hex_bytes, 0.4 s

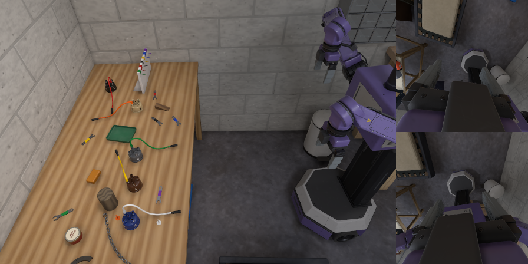R 510 760 1023, 0 100 0, -9 0 100, 94. L 413 804 611, 0 100 0, -9 0 100, 94. Base. Camera 1186, -4 74 68, 100 6 0

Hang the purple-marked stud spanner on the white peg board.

800800800800800800000800800800800800800000D5481084E
